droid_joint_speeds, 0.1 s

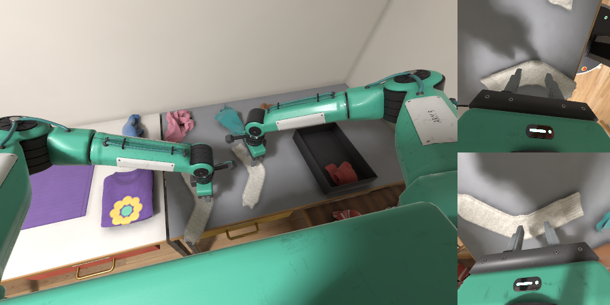R joints 80 39 -113 99 77 -63 -33, 549 -200 845, 0 0 -100, 99 12 0, 44. L joints 78 16 -112 106 70 -69 -1, 438 -5 853, 0 0 -100, -99 12 0, 51. Torso joints 731. Base. Head -12 54. Camera 127 -16 1513, 57 -12 -81, -21 -98 0

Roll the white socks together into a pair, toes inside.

[-0.01, -0.23, 0.05, -0.43, 0.22, 0.00, -0.65, 0.65, -0.04, -0.38, 0.07, -0.29, 0.10, -0.06, -0.26, 0.58, 0.003, 0.000, 0.000, 0.00, 0.00, 0.00]
